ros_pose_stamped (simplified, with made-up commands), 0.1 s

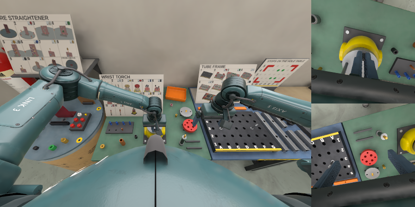R 353 -239 227, 0 1 -100, 0 100 1, 110. L 379 5 115, 0 0 -100, -1 100 0, 7. Base. Head 0 49. Camera 107 0 647, 66 0 -75, 0 -100 0
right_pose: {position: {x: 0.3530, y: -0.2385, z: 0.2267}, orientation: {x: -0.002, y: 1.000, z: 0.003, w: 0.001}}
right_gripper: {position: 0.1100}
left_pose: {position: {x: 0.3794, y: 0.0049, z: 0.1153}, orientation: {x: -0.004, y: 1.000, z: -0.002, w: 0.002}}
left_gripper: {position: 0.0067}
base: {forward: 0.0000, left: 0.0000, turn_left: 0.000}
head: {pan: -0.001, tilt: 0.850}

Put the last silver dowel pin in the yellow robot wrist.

left_pose: {position: {x: 0.3794, y: 0.0051, z: 0.1153}, orientation: {x: -0.004, y: 1.000, z: -0.002, w: 0.002}}
left_gripper: {position: 0.0167}
base: {forward: -0.0002, left: 0.0000, turn_left: 0.000}
head: {pan: -0.002, tilt: 0.849}
